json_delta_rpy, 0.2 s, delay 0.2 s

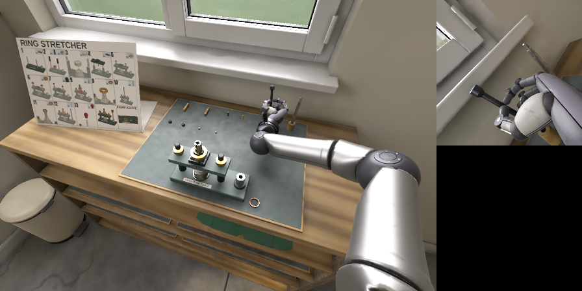R 667 -325 908, 100 -1 6, 0 -99 -10, 0, tips 15 28 91, 18 43 92, 6 37 54, -8 36 48. Base. Head -12 49. Camera 128 -18 1338, 65 -14 -75, -21 -98 0

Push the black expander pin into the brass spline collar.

{"arm": {"position": {"x": -0.4, "y": -0.2, "z": -3.4}}}
